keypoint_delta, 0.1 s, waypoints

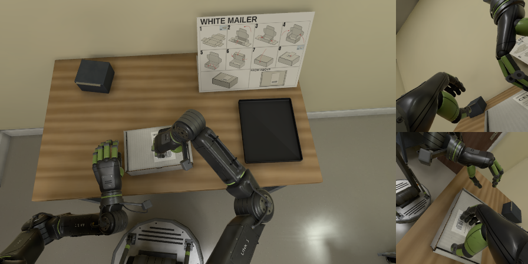R -83 820 235, 20 98 1, -98 20 -3, 62, tips 15 9 124, 21 86 125, 4 87 126, -12 85 122, -28 87 109. L -264 779 235, -13 50 86, 7 87 -49, 37, tips 15 -21 124, 21 -72 126, 4 -72 125, -13 -73 122, -27 -76 110. Base. Camera 938, 0 93 36, 100 0 0

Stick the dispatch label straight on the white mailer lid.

R551467499477510486486495515t500501500i500498500m500498500r500500500l500500500 L499500499503520490501479512t500512500i500488500m500488500r500488500l499488499 B500501500
